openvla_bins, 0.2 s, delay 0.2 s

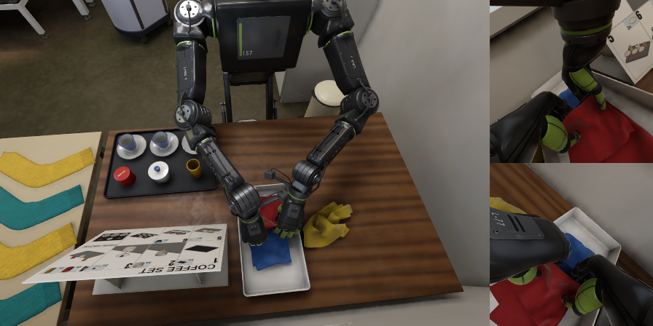R 45 215 750, 2 14 99, 26 96 -14, 24, tips 15 28 125, 21 66 126, 4 66 125, -13 67 122, -28 67 109. L 110 208 755, -17 48 86, 19 -84 50, 21, tips 15 -29 124, 21 -65 125, 4 -65 125, -13 -65 122, -28 -66 109. Base. Camera 802, 1 -44 -90

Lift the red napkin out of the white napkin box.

128 129 127 125 128 128 101 128 125 128 128 131 128 128 131 128 128 131 128 128 131 128 128 128 127 126 129 127 100 128 131 128 128 125 128 128 126 128 128 125 128 128 125 128 128 128 128
